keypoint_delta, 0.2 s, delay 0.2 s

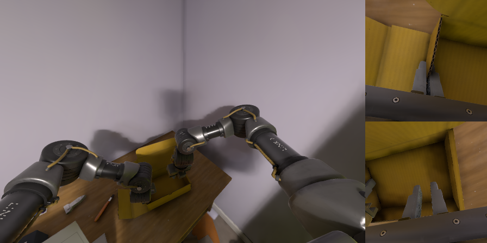R -33 613 370, -18 97 17, 90 9 44, 17. L -200 690 318, -19 89 41, 91 0 42, 3. Base. Camera 1548, 0 57 82, 100 0 0

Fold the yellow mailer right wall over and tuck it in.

R483573496515503498485501482 L499510501496500497504500501 B500500500
